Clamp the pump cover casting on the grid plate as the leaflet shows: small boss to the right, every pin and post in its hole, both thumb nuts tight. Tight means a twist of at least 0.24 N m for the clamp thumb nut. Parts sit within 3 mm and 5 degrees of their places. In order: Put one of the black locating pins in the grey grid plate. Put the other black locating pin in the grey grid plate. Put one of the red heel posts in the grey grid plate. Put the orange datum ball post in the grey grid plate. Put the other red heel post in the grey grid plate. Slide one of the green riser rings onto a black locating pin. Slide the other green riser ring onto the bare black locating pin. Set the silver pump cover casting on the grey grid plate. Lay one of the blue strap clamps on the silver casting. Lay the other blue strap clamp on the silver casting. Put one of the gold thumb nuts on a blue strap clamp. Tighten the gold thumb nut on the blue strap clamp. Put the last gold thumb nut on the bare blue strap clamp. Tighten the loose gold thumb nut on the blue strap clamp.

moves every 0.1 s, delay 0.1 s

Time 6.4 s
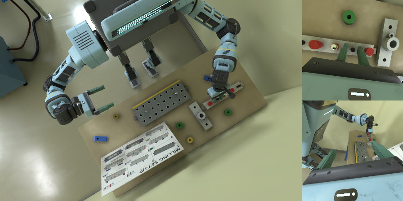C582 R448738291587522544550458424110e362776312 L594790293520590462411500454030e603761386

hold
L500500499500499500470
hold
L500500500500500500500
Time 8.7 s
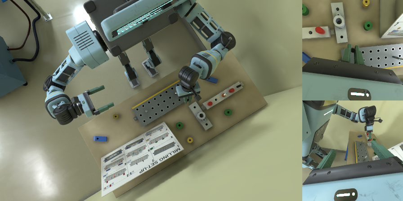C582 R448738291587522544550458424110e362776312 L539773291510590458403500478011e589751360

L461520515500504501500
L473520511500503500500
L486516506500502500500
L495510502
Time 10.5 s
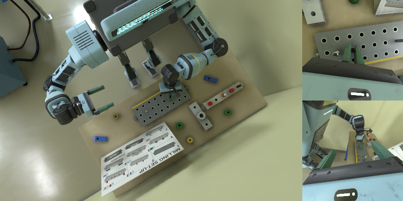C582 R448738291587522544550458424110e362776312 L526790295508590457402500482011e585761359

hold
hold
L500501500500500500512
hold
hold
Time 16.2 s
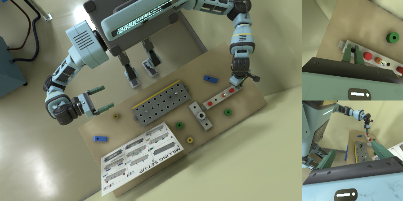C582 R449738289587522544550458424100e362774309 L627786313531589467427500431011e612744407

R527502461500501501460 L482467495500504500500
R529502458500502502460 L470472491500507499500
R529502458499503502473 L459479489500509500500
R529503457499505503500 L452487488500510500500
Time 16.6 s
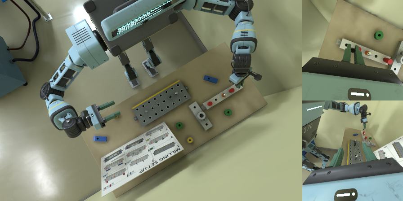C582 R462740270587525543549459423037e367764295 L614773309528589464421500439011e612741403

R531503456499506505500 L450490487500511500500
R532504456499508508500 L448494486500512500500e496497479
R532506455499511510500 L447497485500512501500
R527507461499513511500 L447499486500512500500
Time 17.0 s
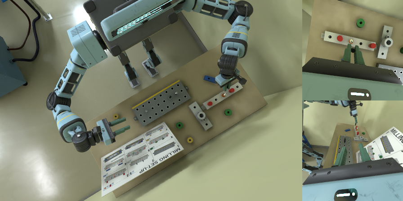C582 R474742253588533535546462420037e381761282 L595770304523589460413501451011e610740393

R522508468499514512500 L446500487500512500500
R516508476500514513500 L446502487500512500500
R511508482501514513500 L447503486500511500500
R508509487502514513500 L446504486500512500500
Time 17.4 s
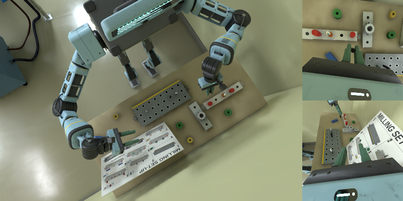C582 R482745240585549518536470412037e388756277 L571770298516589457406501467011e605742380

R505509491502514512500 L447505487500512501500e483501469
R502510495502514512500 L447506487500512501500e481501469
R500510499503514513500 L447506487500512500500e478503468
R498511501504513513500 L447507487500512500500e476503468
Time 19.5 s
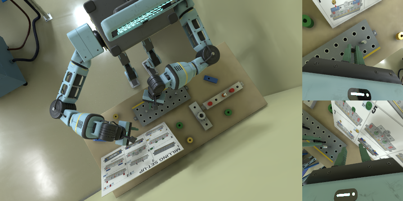C582 R478766244547588493484500401037e388750275 L500785280491589456402500521011e570749343

L500509500
L500510500
L500510500500500499500
L500508500
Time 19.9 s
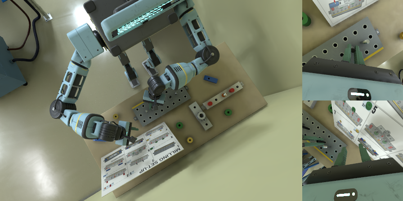C582 R478766244547588493484500401037e388750275 L500789280491589456402501521011e570751344

L500505500
hold
hold
L500501500500500500512
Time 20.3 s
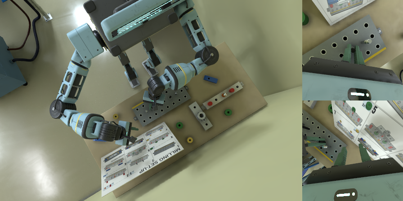C582 R478766244547588493484500401037e388750275 L500791280491589456402501521011e570752344

hold
hold
hold
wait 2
R489503499500500500508 L500492500500500500515
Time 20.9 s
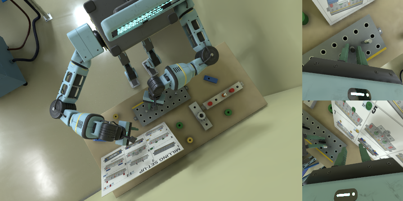C582 R478766244547588493484500401037e388750275 L500791280492589456402501521023e570752344

R475506497500499501500 L500483500
R460508495500498501500 L499477501
R450509494500497502500 L503476501
R445511493500496502500 L522480505500495500500
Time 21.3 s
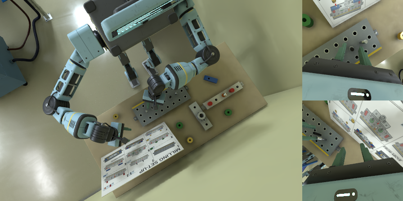C582 R462770242545589494487500401045e375748282 L500782280491589456402501521038e570747343

R445512493500496502500 L543486510501490500500e529491517
R447515493501497502500 L553492513501488500500e535494523
R448517493501497502500 L555494513500488500500e535497527
R449523493500497502500 L554498513501488500500e534499529
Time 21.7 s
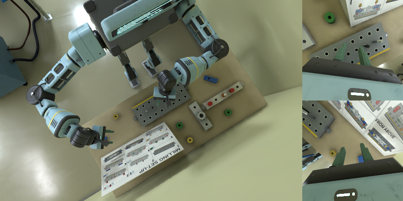C582 R439776239543590497492500400045e360740294 L521778285498589455400501505038e584745352

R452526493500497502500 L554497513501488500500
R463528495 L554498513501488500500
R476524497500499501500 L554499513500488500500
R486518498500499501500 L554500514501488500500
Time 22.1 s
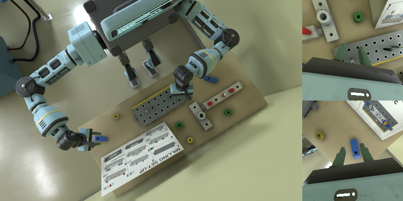C582 R422787237542591498495500400045e354733300 L544777291506590456401500487038e596745366

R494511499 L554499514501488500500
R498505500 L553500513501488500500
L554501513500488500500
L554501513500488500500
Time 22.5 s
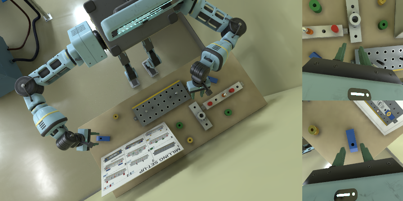C582 R420790237541591498496500400045e354733301 L568776297513590458405500469038e605745380

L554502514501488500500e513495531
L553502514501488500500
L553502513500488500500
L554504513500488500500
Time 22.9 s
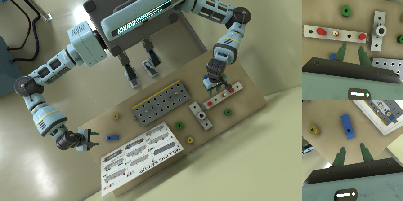C582 R420790237541591498496500400045e354733301 L591777303520590462412500453038e610743393

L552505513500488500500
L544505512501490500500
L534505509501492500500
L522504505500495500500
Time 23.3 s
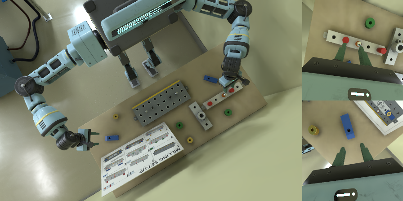C582 R420790237541591498496500400045e354733301 L610779308525591466420500440038e611744401

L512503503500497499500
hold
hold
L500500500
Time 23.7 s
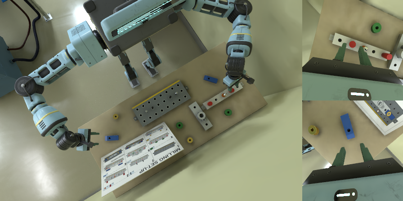C582 R420790237541591498496500400045e354733301 L614780309527591467422500438038e611744402

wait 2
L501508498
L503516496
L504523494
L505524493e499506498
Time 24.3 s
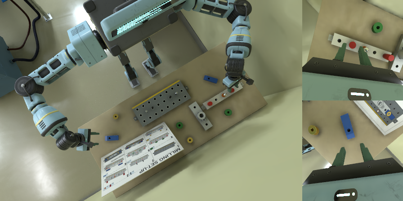C582 R420790237541591498496500400045e354733301 L615786307527591467422500438038e611746401

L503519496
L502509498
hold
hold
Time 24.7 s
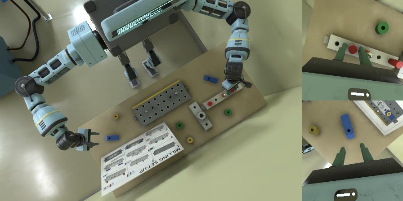C582 R420790237541591498496500400045e354733301 L616792306527591467422501438038e611747401

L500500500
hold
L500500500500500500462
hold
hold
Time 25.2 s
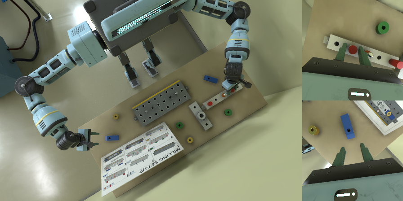C582 R420790237541591498496500400045e354733301 L616792306527591467422501438023e611747401

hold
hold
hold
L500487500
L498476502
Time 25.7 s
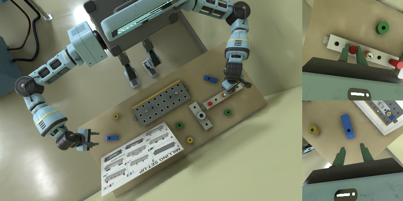C582 R420790237541591498496500400045e354733301 L616790306527591467422501438022e611747400

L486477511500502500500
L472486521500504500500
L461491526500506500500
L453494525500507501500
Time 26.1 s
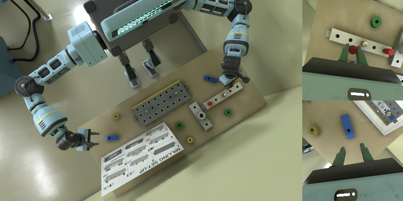C582 R420790237541591498496500400045e354733301 L603782315525590465418500443022e612744406

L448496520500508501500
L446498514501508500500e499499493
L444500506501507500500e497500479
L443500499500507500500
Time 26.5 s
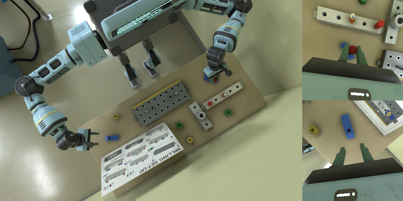C582 R420790237541591498496500400045e354733301 L582781320521590463413501452022e612744404

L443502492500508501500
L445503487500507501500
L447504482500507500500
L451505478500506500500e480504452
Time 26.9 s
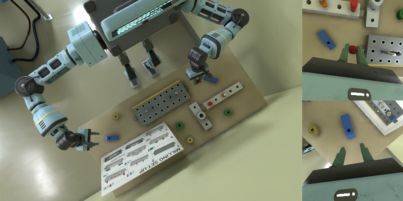C582 R420790237541591498496500400045e354733301 L558782314517590461408501461022e606748385

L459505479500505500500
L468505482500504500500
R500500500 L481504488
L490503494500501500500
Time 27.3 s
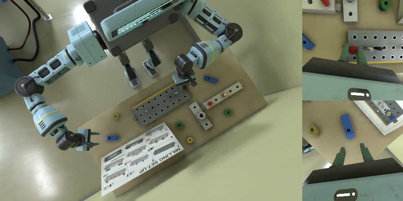C582 R420790237541591498496500400045e354733301 L544784306515590460406501466022e599749371

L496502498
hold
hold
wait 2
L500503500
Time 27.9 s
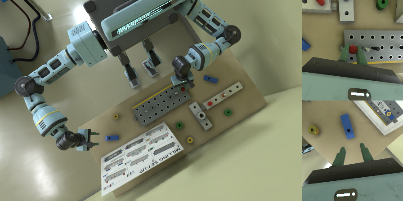C582 R420790237541591498496500400045e354733301 L543785306515590460406501467022e598750370

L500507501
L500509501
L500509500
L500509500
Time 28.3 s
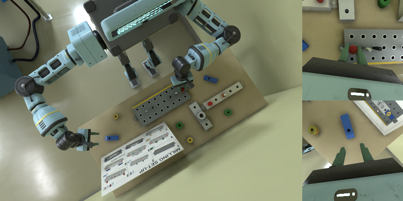C582 R420790237541591498496500400045e354733301 L543788306515590460406501467022e598752371

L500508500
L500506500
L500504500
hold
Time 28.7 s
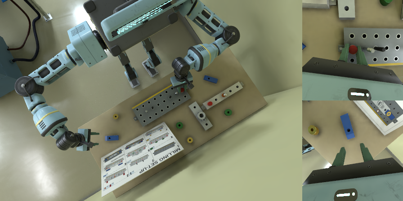C582 R420790237541591498496500400045e354733301 L544791306515590460406501467022e598753371

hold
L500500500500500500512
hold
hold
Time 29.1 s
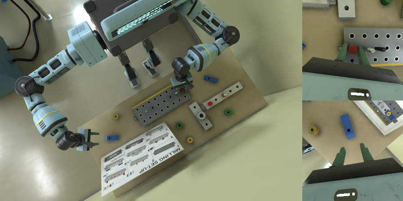C582 R420790237541591498496500400045e354733301 L544791306515590460406501467034e598753371

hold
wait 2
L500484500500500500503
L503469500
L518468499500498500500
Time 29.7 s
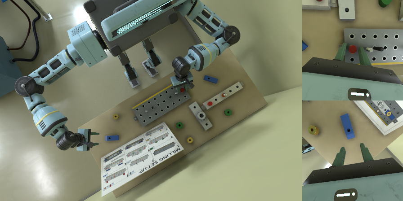C582 R420790237541591498496500400045e354733301 L545783306515590460406501467037e598750370

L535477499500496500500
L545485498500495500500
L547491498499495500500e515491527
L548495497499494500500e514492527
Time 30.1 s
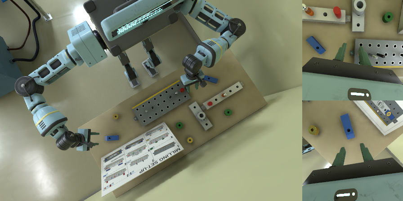C582 R420790237541591498496500400045e354733301 L561777306517590461408501461037e605745380

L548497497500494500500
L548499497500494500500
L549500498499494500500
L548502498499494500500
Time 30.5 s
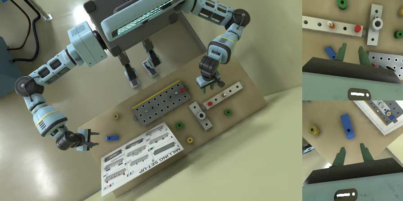C582 R420790237541591498496500400045e354733301 L585777304521590462413500452037e609744390

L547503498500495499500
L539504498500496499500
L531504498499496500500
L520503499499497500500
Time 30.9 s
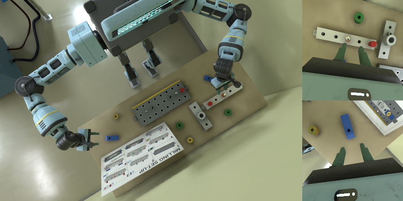C582 R420790237541591498496500400045e354733301 L600778304523590463415500447037e610744396

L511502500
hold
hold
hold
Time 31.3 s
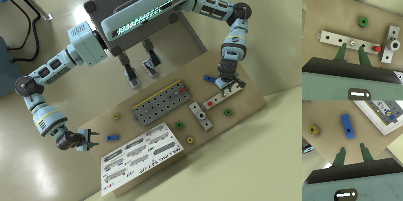C582 R420790237541591498496500400045e354733301 L602779304524590463416500446037e610744397

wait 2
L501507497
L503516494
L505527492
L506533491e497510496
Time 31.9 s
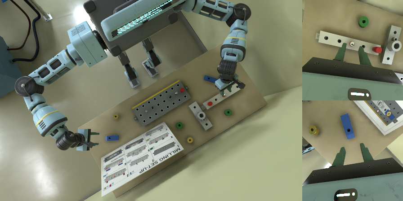C582 R420790237541591498496500400045e354733301 L604785302524590463416500446037e610747396

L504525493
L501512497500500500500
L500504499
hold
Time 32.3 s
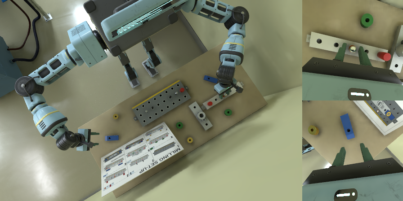C582 R420790237541591498496500400045e354733301 L605792300524590463416500446037e609749395

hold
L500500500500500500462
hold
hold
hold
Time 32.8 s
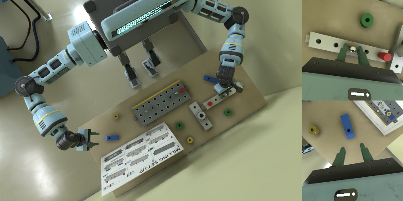C582 R420790237541591498496500400045e354733301 L605792300524590463416500446021e609749395

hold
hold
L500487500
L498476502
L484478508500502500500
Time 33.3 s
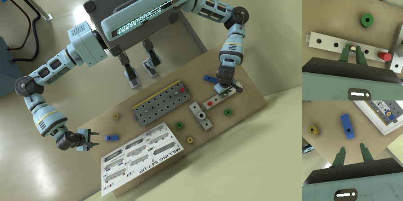C582 R420790237541591498496500400045e354733301 L605789300524590463416500446021e609747395

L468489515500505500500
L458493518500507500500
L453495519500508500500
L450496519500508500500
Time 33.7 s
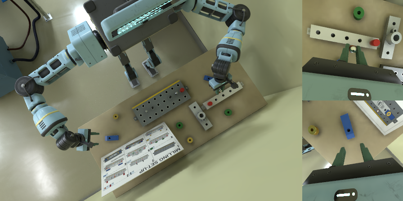C582 R420790237541591498496500400045e354733301 L588783307521590461411500454021e610747397

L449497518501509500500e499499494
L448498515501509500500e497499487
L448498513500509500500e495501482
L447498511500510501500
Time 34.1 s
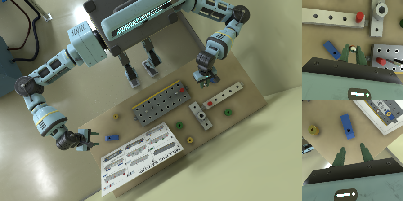C582 R420790237541591498496500400045e354733301 L568782313517590459407501464021e609747392

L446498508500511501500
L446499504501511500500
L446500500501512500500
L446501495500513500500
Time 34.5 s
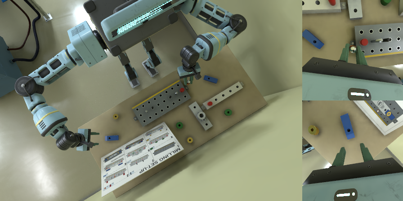C582 R420790237541591498496500400045e354733301 L545782316509590457402501480021e602749377

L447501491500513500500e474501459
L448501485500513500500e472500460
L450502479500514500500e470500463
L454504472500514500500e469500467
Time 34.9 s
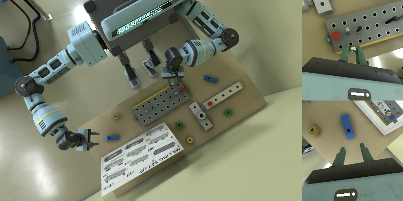C582 R420790237541591498496500400045e354733301 L522782310501590456400501499021e590750360

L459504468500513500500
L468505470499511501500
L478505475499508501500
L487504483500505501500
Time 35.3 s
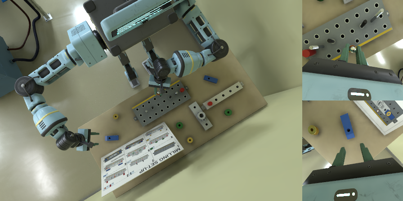C582 R420790237541591498496500400045e354733301 L505785297493590457402501518021e579750350

L494502490500503500500
L498501496
hold
L500500500
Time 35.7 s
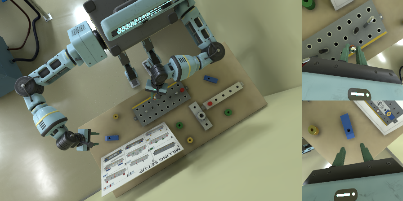C582 R420790237541591498496500400045e354733301 L503785294492590457402501521021e577750348

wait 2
L500504500
L500508499
L500510499
L500509500
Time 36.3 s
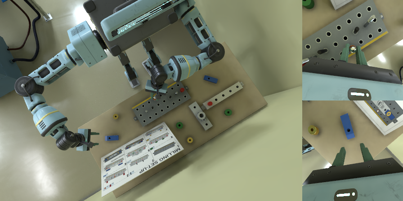C582 R420790237541591498496500400045e354733301 L503788294492590457402501521021e577752349

L500508500
L500507500
L500506500
L500504500
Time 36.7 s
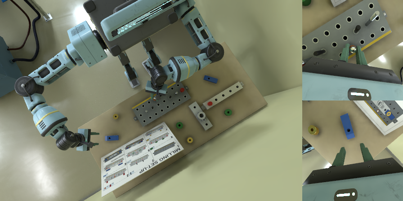C582 R420790237541591498496500400045e354733301 L503792294492590457402501521021e577754349

hold
hold
L501501500500500500512
hold
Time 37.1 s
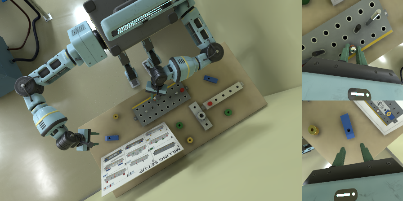C582 R420790237541591498496500400045e354733301 L503792294492590457402501521023e577754350

hold
hold
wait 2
L499492500500500500505
L499483500
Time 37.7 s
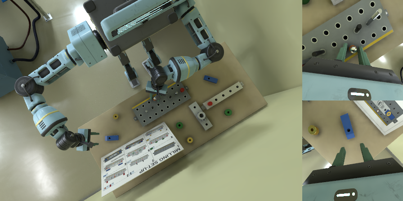C582 R420790237541591498496500400045e354733301 L503790294492590457402501521038e577754349

L500475500
L503472500
L521476499500496500500
L541484497500491500500
